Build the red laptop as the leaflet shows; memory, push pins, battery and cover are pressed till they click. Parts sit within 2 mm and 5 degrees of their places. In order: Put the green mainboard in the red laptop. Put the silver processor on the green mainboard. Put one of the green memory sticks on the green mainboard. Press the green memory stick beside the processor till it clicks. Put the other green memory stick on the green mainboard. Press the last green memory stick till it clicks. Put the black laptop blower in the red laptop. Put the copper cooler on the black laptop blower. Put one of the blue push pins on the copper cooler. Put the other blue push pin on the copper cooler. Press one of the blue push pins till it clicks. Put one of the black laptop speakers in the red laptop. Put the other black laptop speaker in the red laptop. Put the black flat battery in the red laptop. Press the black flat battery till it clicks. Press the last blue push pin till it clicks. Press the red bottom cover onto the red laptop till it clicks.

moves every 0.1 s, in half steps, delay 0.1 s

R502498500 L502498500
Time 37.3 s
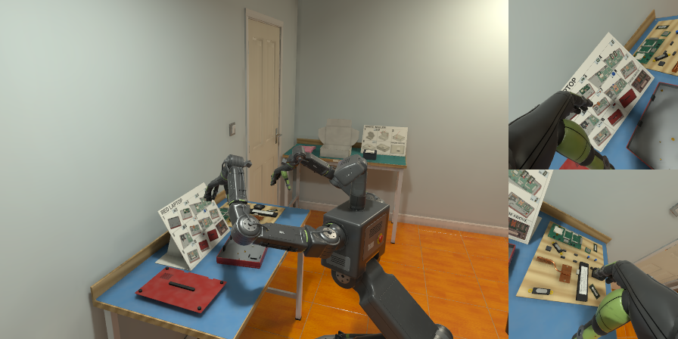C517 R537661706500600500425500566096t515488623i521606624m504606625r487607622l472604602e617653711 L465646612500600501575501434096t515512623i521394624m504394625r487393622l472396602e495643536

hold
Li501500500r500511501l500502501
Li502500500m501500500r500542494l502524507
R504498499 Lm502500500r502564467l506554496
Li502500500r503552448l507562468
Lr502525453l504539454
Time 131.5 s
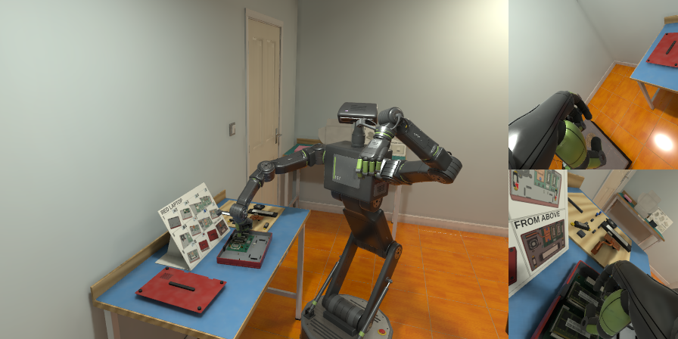C517 R485714661502600505522495597012t518528607i517566608m506544574r490540566l479539559e517635690 L598595533500600500571500570018t517477606i517430608m506457574r490460566l478461560e674593557

Rt500497500i501495500
Ri501495500
R500498502i500495500
Ri500495500
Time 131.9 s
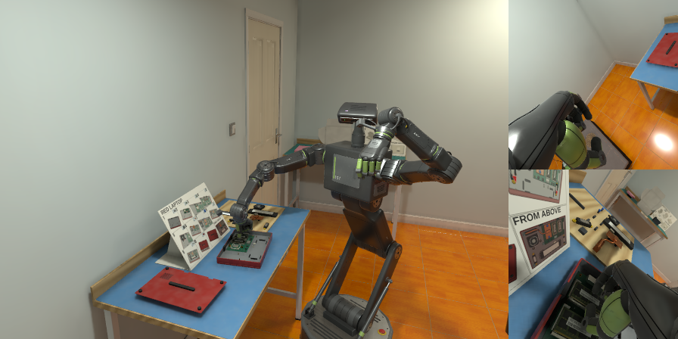C517 R485715661501600504522496598011t517527606i518560608m506544574r490540566l479539559e516635691 L598595533500600500571500570018t517477606i517430608m506457574r490460566l478461560e674593557

Ri500495500
Ri501495500
Rt500501499i500499499
R500500502t500509497i501493495m500500499r500500499l500501499
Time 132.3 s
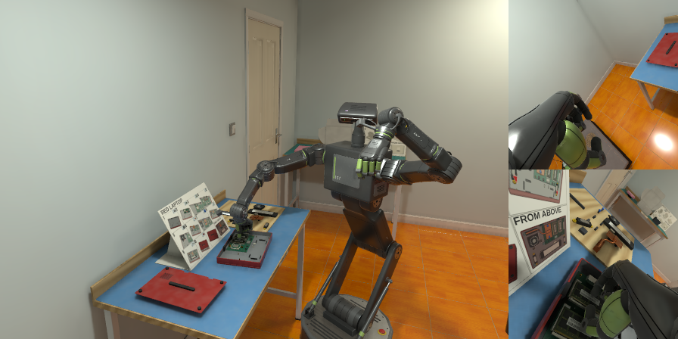C517 R485715661501600504522496598009t517526607i519554608m506544574r490540566l479539559e517635691 L598595533500600500571500570018t517477606i517430608m506457574r490460566l478461560e674593557

R500506502t500505500i500497500m500499500r500501500l500501500
R500510502t500504501i500498501
R501508504t500503501m500500501r500500501l500500501
R503506504t500504501
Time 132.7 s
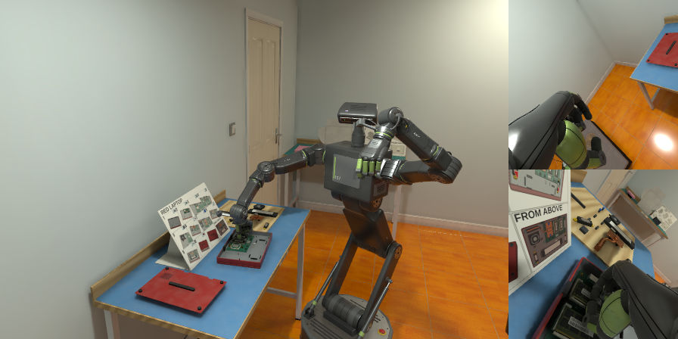C517 R485716661501600504522496598000t517532606i519550607m507543574r490541566l479540559e517636690 L598595533500600500571500570018t517477606i517430608m506457574r490460566l478461560e674593557

Rt500505500
Rt500505501
Rt500505501
hold
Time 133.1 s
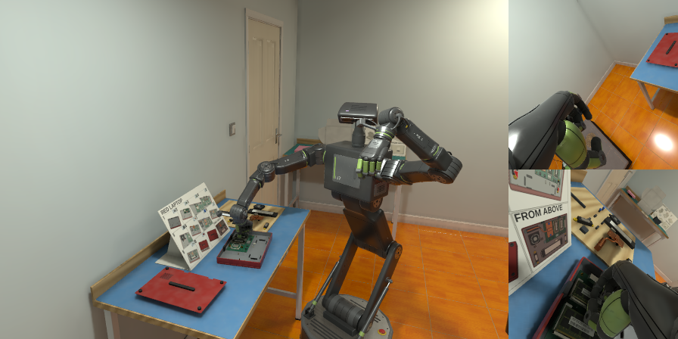C517 R485716661501600503522496598000t517537606i519551607m507543574r490540566l478539560e517636690 L598595533500600500571500570018t517477606i517430608m506457574r490460566l478461560e674592557

R503510504t500504500
R503516504t500504500
R505522503t500504500
R505526503
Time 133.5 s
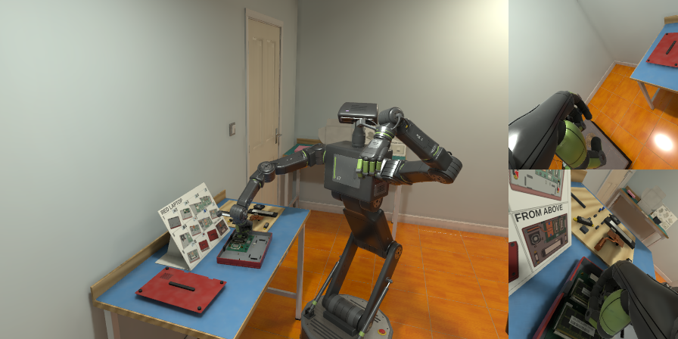C517 R485716661501600504522496597000t517539606i519552607m507543575r490540566l478539560e517636690 L598595533500600500571500570018t517477606i517430608m506457574r490460566l478461560e674592557

R505530505t501506497i501494497m500500499r500500499l501500499
R505534505t503516490i503485490m500500497r500500497l501500497
R505534505t505524482i506478483
Rt505524482i505477483m500500497r500500497
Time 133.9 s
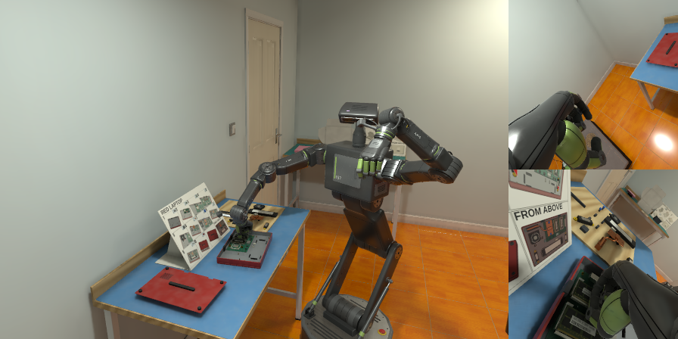C517 R485717661500600504522496597000t517541604i520552605m507544573r490540565l479539558e518637689 L598595533500600500571500570018t517477606i517430608m506457574r490460566l478461560e674592557

R505528503m500500497r500500497l500500498
R503522504m500500497r500500497l500500498
R503514504m500500497r500500497l501501498
R501506504m500500497r500500497l501501498
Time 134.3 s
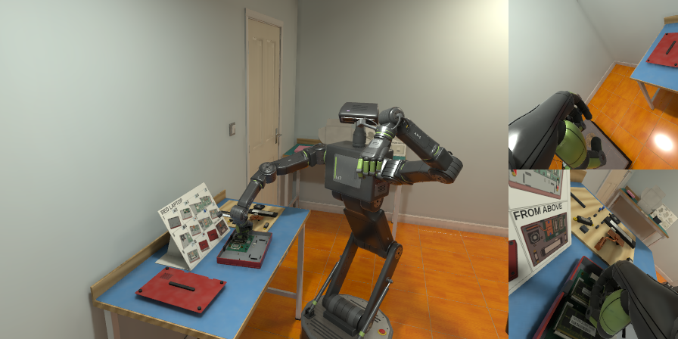C517 R485717661500600504522496597000t517541604i520552605m507544569r490540561l479539555e518637689 L598595533500600500571500570018t517477606i517430608m506457574r490460566l478461560e674592557

R501504504m500500497l500501498
Rt505524481m500500497r500501497l500500498
Rt505525480i506477481m500500497l500500498
Rm500500497l500501498
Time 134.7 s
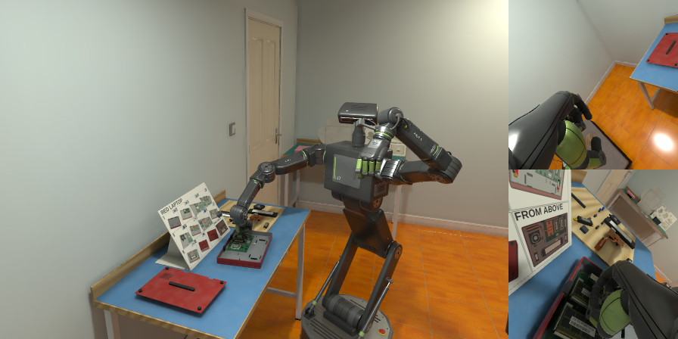C517 R485717661501600504522496597000t517541605i520551606m507544566r491540558l479540553e517637689 L598595533500600500571500570018t517477606i517430608m506457574r490460566l478461560e674592557

Ri506477480m500501498r499501499
R503494504
R503476504m500501499r499501499
R501456504t505526479r500501499
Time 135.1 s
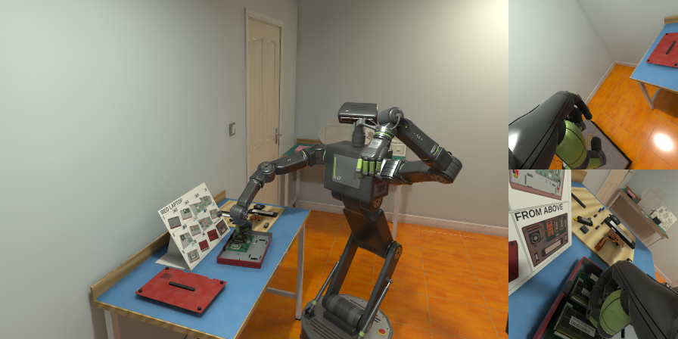C517 R485716661501600504522496598000t517542605i519551607m507545563r490541557l478541551e517635691 L598595533500600500571500570018t517477606i517430608m506457574r490460566l478461560e674593557

R500444502i506476479r500502499
R503452504
Rt505525479i506477479
R502494502t505524481i506478481
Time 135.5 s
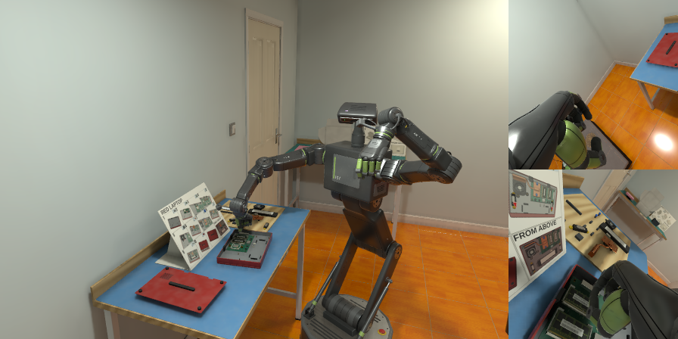C517 R485706661501600504522496598000t517542606i519551607m507545563r490543556l478542551e515630694 L598595533500600500571500570018t517477606i517430608m506457574r490460566l478461560e674593557

Rm500500501
Rt504520484i505481484m500501498r500501498l500501499
Rt503515489i504486489l500501498
Rt502512491i503489492r500501498
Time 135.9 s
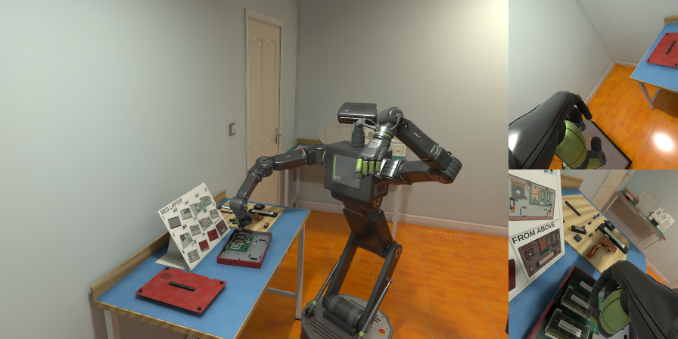C517 R485706661501600504522496598000t517542606i519551607m507546562r490544555l478542550e515630694 L598595533500600500571500570018t517477606i517430608m506457574r490460566l478461560e674593557

Rt502510492i503491493m500501498r500501498l500501498
Rt501505496i502495497m500501498
Rt501499499i501500500m500501498l499501499
Rt500499499i500501500m500499502r499500501l500499502
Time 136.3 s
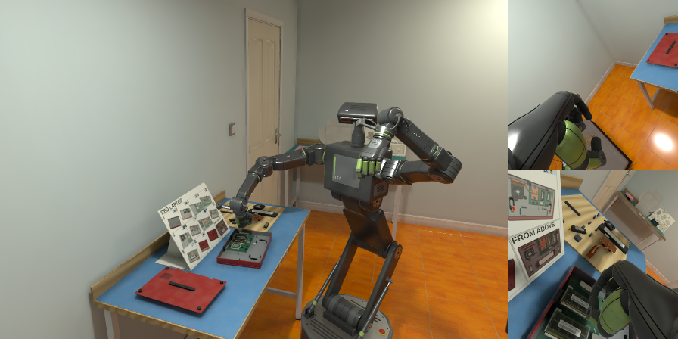C517 R485706661501600504522496598000t517541606i521551607m507547559r490544553l478543548e515630694 L598595533500600500571500570018t517477606i517430608m506457574r490460566l478461560e674593557

Rt500499499i499502500m500498505r500499504l501498504
R502498502m500498506r500499502l501499502
Rt500496505i499505506m499498508r500499502l501499501
Rt501482516i498522518m499499524r500499502l501500501
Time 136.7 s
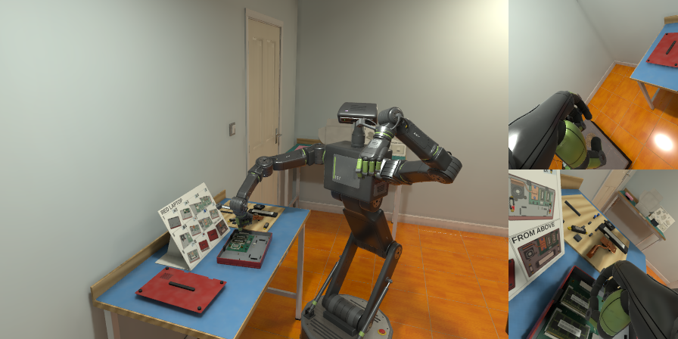C517 R485706661501600504522496598000t517539605i520553607m507544564r490543556l478542551e515630694 L598595533500600500571500570018t517477606i517430608m506457574r490460566l478461560e674593557

Rt500464519i501543519m498523551r500498504l501498503
Rt497456512i504545509m499548553r500497505l501498506
Rt499465503i505529500m501561536r500499506l500499504
Rt499481499i504513497l500499502
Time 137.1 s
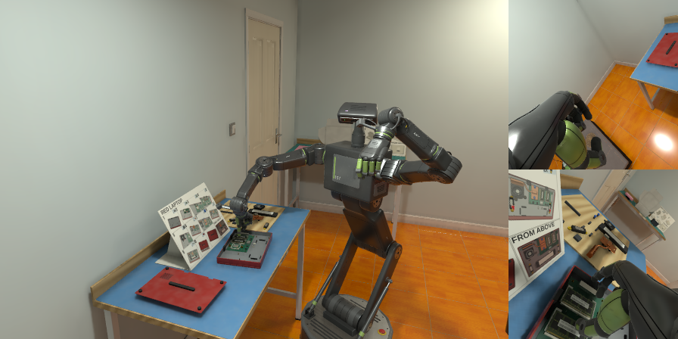C517 R486706661501600504522496598083t516495624i522601626m505584624r490540562l479540556e515630694 L598595533500600500571500570018t517477606i517430608m506457574r490460566l478461560e674593557

Rt499492499i502506499m501521501r500501503l500500502
Rt499497499m500507499r500500502
Rr500500502
Rl500500502
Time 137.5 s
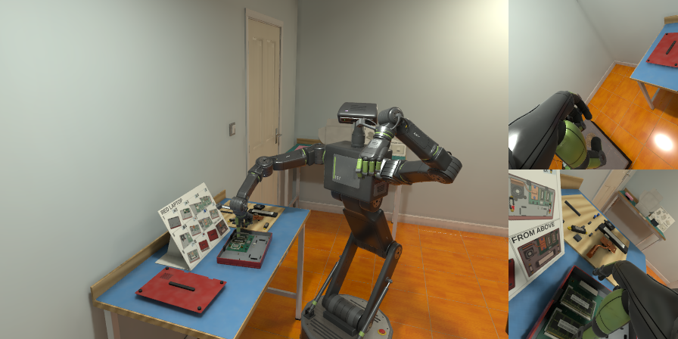C517 R486706661501600504522496598096t515487623i524605624m506606625r490541565l478540558e515630694 L598595533500600500571500570018t517477606i517430608m506457574r490460566l478461560e674593557

Rt500501500i500501500
R502494512500498500500t500517502i500489501m500489500
R506482527500492500500i500488501m500487500
R511472549498482500500t500509501i500487500m500487500
R515470573498474500500t500505500i500496500m500495500
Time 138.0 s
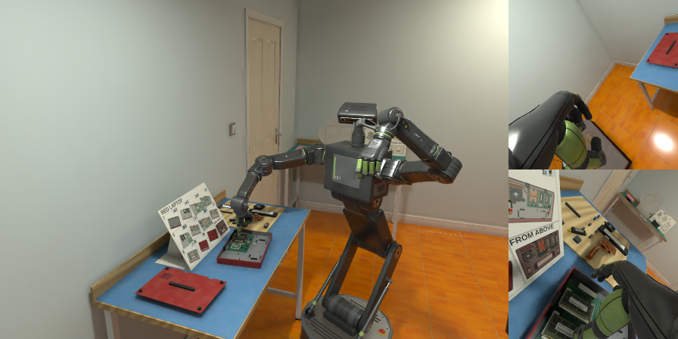C517 R486704664501600504517496598079t515501625i524594626m506595625r490541566l478539559e513626701 L598595533500600500571500570018t517477606i517430608m506457574r490460566l478461560e674593557

R517472588500470500500t500501500i500500499m500499500
R521476596500468498500t500512500i500497500m500496500r500500499
R523480600500466498500t500501500i500497500m500497500r500499500
R523486602500464500500t500511500i500494501m500494500r500500499l501500499
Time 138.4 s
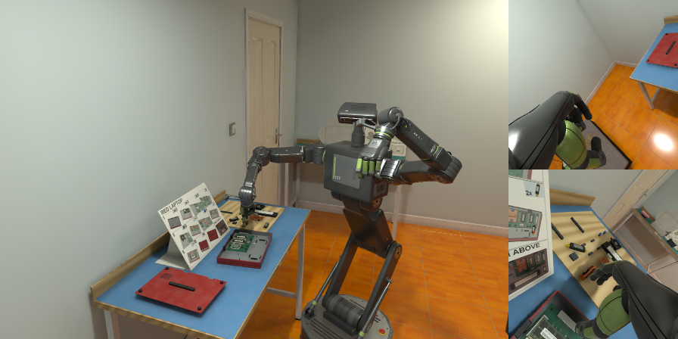C517 R490699683500600503495497600068t515507625i524590625m506591625r490541566l478539559e512620725 L598595533500600500571500570018t517477606i517430608m506457574r490460566l478461560e674593557

R521488600500464500500t500496500i500499500m500499500r500500501l501500500
R523490602500464498500i500501500m500501500
R523494602500466498500
R523496602500466500500
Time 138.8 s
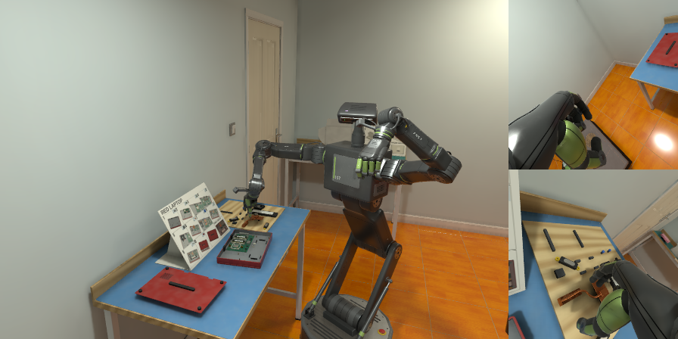C517 R495697705500600502468498595068t515506625i524589625m506589625r490540566l479539559e519618750 L598595533500600500571500570018t517477606i517430608m506457574r490460566l478461560e674593557

R523498600500464500500
R523500600500464500500
R523500602500466500500
R523502602500466500500
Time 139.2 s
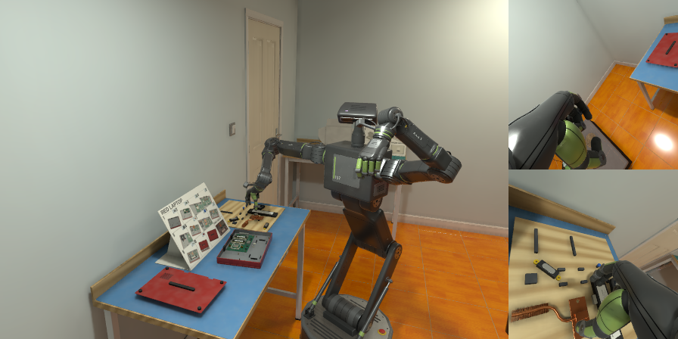C517 R499697726500600501444499583070t515505625i524589625m506590625r490540566l479539559e538621775 L598595533500600500571500570018t517477606i517430608m506457574r490460566l478461560e674593557

R523504602500466500500
R523508602500464500500
R521510598500466500500e636496556
R520514590500468500500e619490537
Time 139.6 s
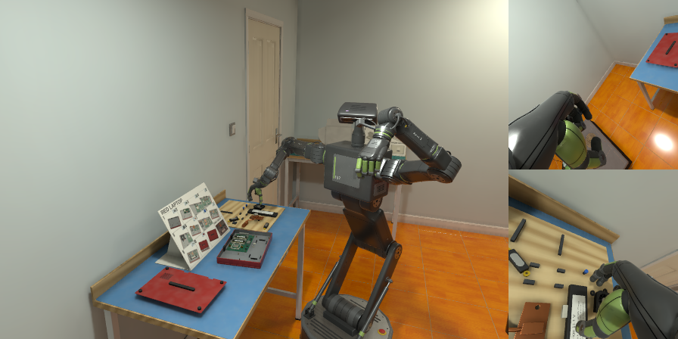C517 R504698747500600500425500566070t515505625i524589625m506590625r490540566l479539559e567622791 L598595533500600500571500570018t517477606i517430608m506457574r490460566l478461560e674593557

R517516574500472500500e592484522
R515516556500480500500e565484513
R510514537500486500500
hold
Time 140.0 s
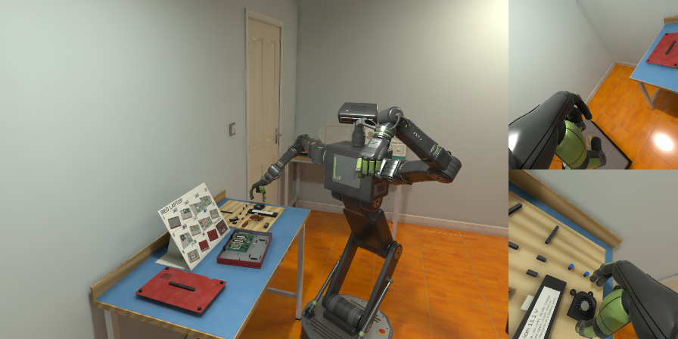C517 R507702762500600500414500551070t515505625i524589625m506590625r490540566l479539559e582619794 L598595533500600500571500570018t517477606i517430608m506457574r490460566l478461560e674593557

R500500502
hold
hold
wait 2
R499498496
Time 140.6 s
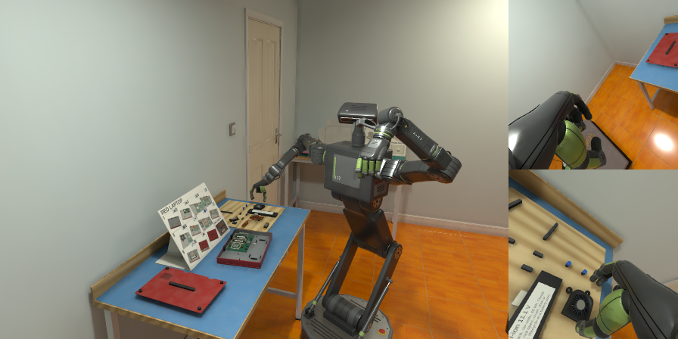C517 R507703763500600500413500550070t515505625i524589625m506590625r490540566l479539559e582619794 L598595533500600500571500570018t517477606i517430608m506457574r490460566l478461560e674593557

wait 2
R500500500
hold
R500500500
R500518502
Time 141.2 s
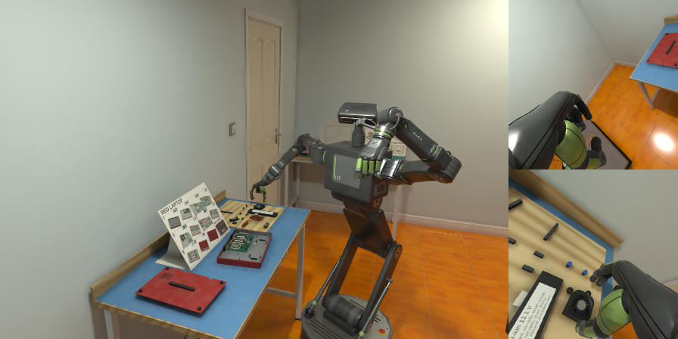C517 R507703763500600500413500550070t515505625i524589625m506590625r490540566l479539559e582619794 L598595533500600500571500570018t517477606i517430608m506457574r490460566l478461560e674593557

R501540506
R501544508
R501538506e490518498
R502532502
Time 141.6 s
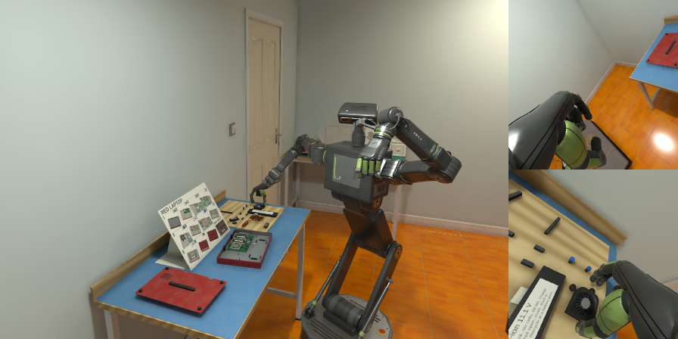C517 R507710764500600500413500550070t515505625i524589625m506590625r490540566l479539559e579622793 L598595533500600500571500570018t517477606i517430608m506457574r490460566l478461560e674593557

R502526500
R502516500
hold
hold
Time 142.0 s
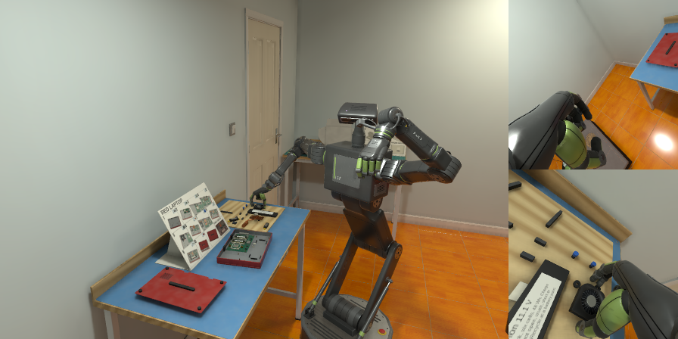C517 R507715764499600501413499550069t515505625i524589625m506589624r490540566l479539559e577624793 L598595533500600500571500570018t517477606i517430608m506457574r490460566l478461560e674593557

hold
Rt500504500i500496500m501495502
Ri500495500m501495501
Rm501495501
Rt500504500i500495500m500495501
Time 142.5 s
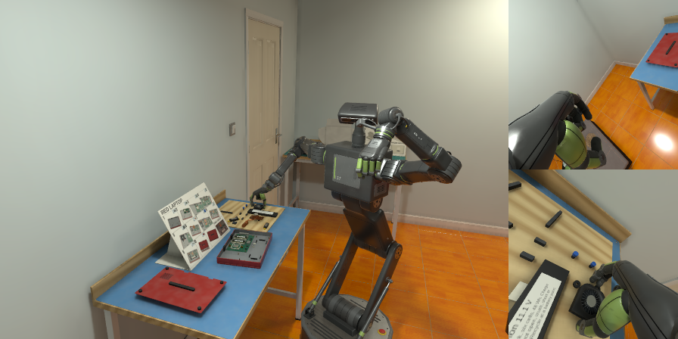C517 R507714764499600501413498550064t515508625i524585625m506588625r490540566l479539559e577624793 L598595533500600500571500570018t517477606i517430608m506457574r490460566l478461560e674593557

Ri500495500
Rt500499500i500495500
Ri500495500m501500500
Ri500495500
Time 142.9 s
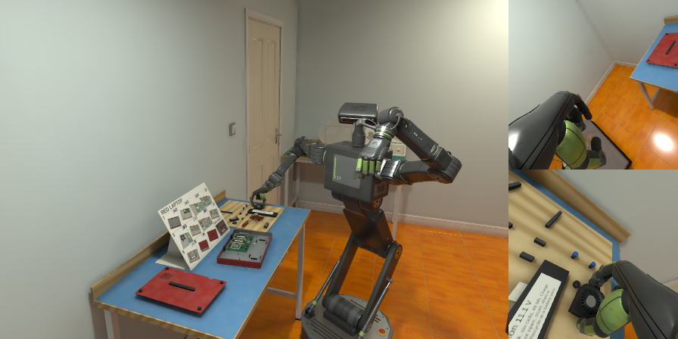C517 R507714764499600501413498550060t515509625i524581625m506588625r490540566l479539559e577624793 L598595533500600500571500570018t517477606i517430608m506457574r490460566l478461560e674593557

Rt500503500i500499500m500498500
Rt500511499i499496499m500495500r500500498l500500498
Rt501517498i499493499m500492500r500500497
Rt501517498i499492499m500491500l500500497
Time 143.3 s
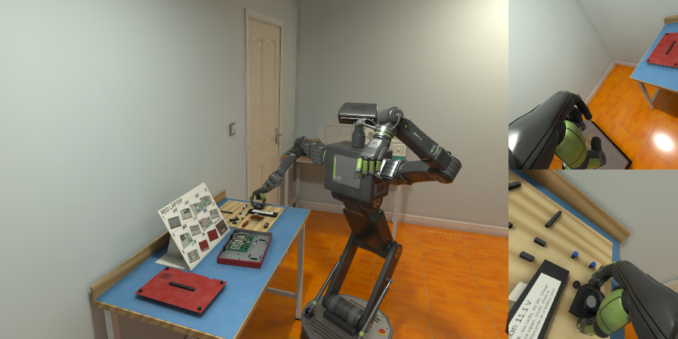C517 R507715764499600501413499550058t515510624i524579625m506587624r490540565l479540558e577624793 L598595533500600500571500570018t517477606i517430608m506457574r490460566l478461560e674593557

Rt501517498i499489499m500490500r500500497
Rt501517498i499487498r500500497l501501498
Rr500500497l501501498
Rr500500497l501501498
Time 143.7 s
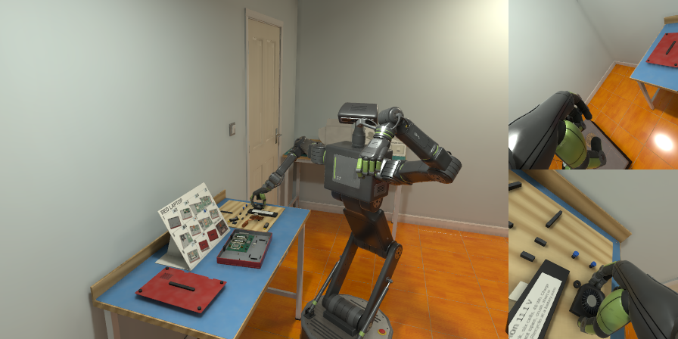C517 R507715764499600501413499550055t515512624i523579625m506583624r490540560l479541555e577624793 L598595533500600500571500570018t517477606i517430608m506457574r490460566l478461560e674593557

R502504500
Rt501518498r500500497l500500498
R502498500
R502490500r500501498l499500498
R502482500
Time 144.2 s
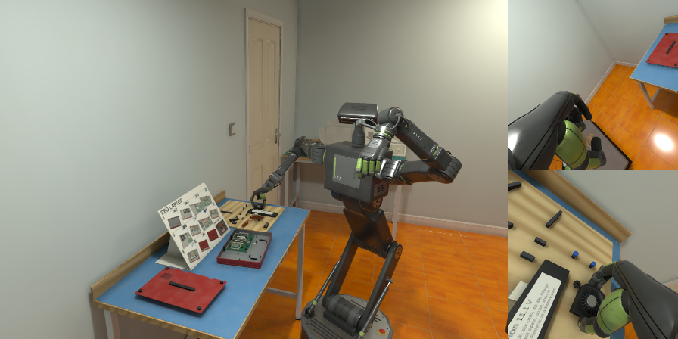C517 R507714764500600501413499550053t514512624i524579625m506581625r491540558l479541552e577623793 L598595533500600500571500570018t517477606i517430608m506457574r490460566l478461560e674593557

R500476500
R500468500t502518498m500497500r499501499l500501499
R500462500
R502472500e514492502
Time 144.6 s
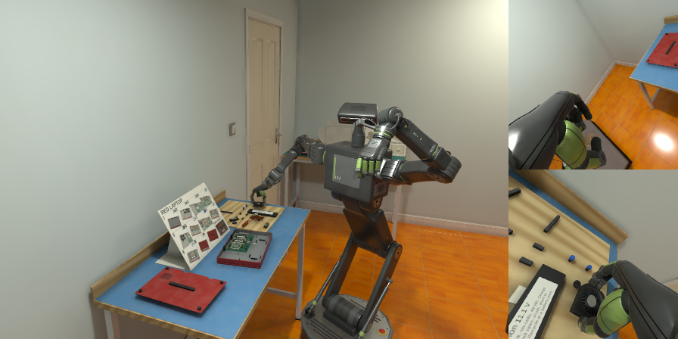C517 R507708764500600500413500550053t514512624i524579625m506581625r490542557l478541551e580620794 L598595533500600500571500570018t517477606i517430608m506457574r490460566l478461560e674593557

Rt503518498r500501499e508502501
hold
hold
hold
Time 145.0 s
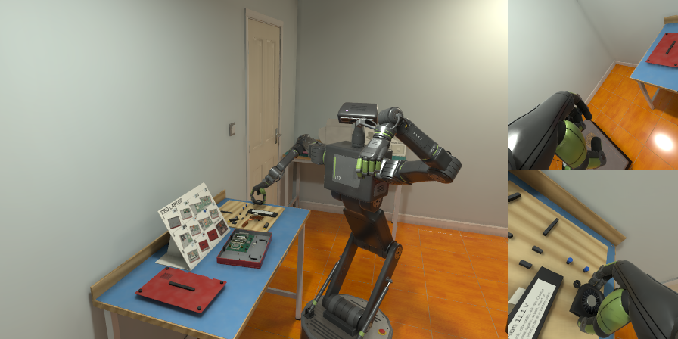C517 R507707764500600500413500550053t515512624i524579625m506581625r490542556l478542551e581620794 L598595533500600500571500570018t517477606i517430608m506457574r490460566l478461560e674593557

B503502495
B508506485
B516511473
B523515462
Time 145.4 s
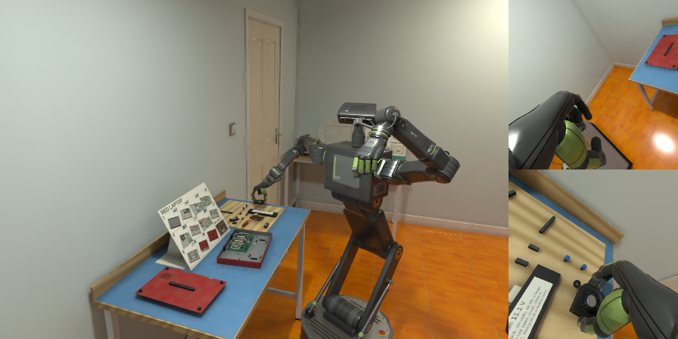C517 R510707766500600500416500554053t515512624i524579625m506581625r490543556l478542551e584620792 L591594533500600499574501567018t517477606i517430608m506457574r490460566l478461560e668593551

B529519452
R497496492 B534523443
B539526435
B543527429
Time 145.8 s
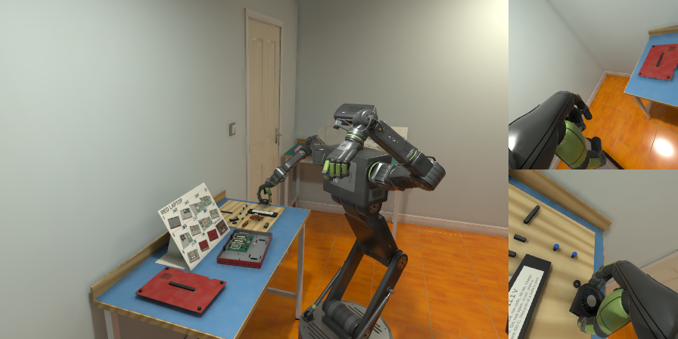C517 R518706768500600500424500565053t515512624i524579625m506581625r490543556l478542551e594620786 L566595525500600500582500557018t517477606i517430608m506457574r490460566l478461560e649593537

B546528424
B548530421
B548530420
B548530422
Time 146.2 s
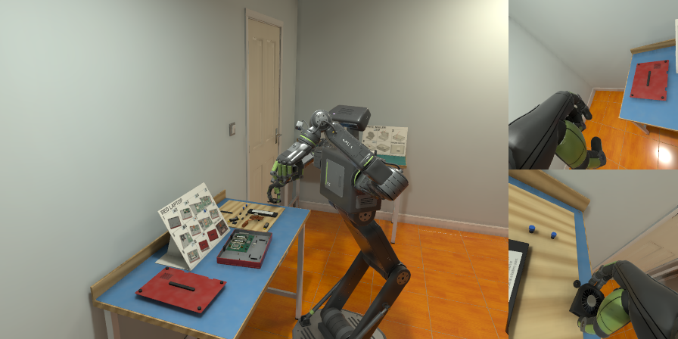C517 R535706770500600500443500582053t515512624i524579625m506581625r490543556l478542551e614620765 L519595522500600500594500533018t517477606i517430608m506457574r490460566l478461560e598593511

B546529424
B543527428
B539525434
B535522442
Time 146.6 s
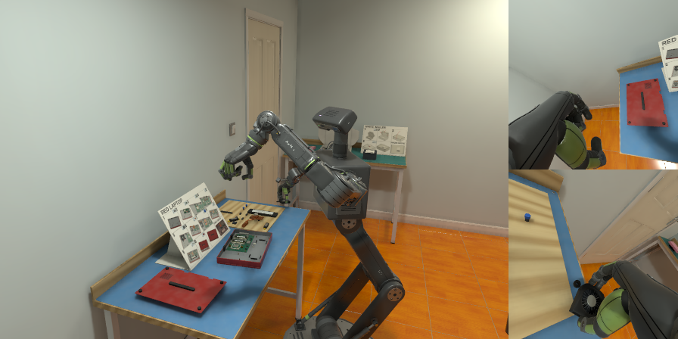C517 R549706767500600500462500592053t515512624i524579625m506581625r490543556l478542551e626620747 L480595529500600500599500513018t517477606i517430608m506457574r490460566l478461560e555593502

B530519451
B523515461
Rm499496499r500501500 B516512472
B510507483
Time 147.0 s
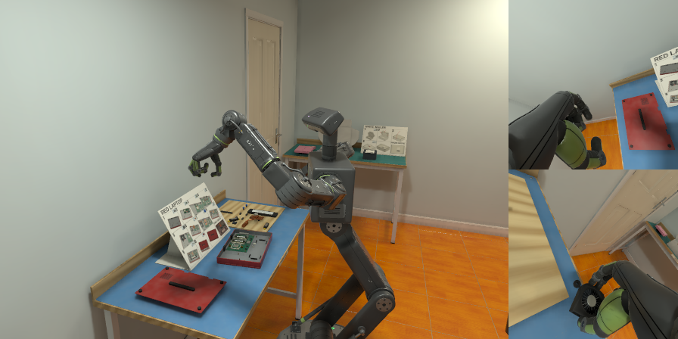C517 R556706765500600500474500596053t515512624i524579625m506581625r490543556l478542551e630620735 L458595537500600500600500500018t517477606i517430608m506457574r490460566l478461560e530593501

hold
hold
hold
hold
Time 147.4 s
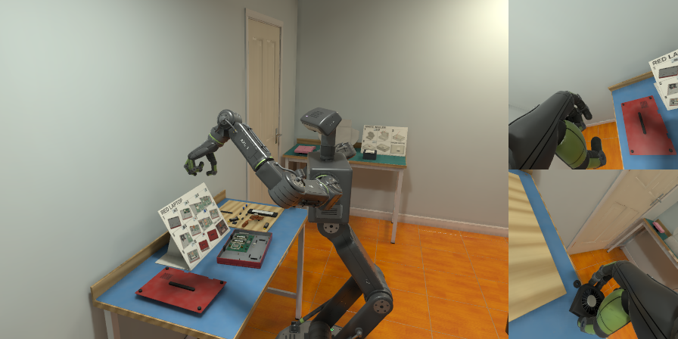C517 R557707766500600500475500597053t515512624i523579625m506580625r490543556l478542551e630620734 L458595539500600500600500499018t517477606i517430608m506457574r490460566l478461560e528593501

hold
hold
hold
hold
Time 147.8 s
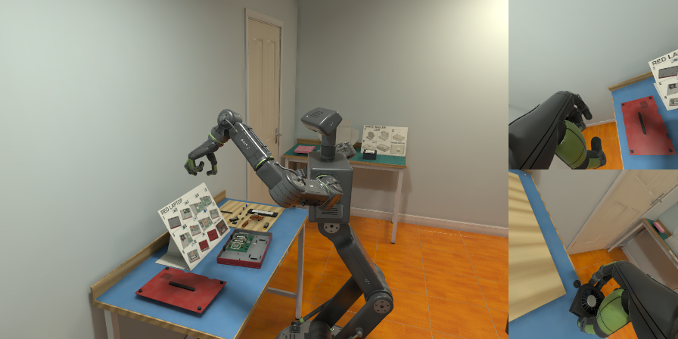C517 R557707765500600500475500597053t515512624i523579625m506580625r490543556l478542551e630620734 L457595539500600500600500499018t517477606i517430608m506457574r490460566l478461560e528593501

hold
R491488479500508500500
R477478457500518500500
R462476435500526500500
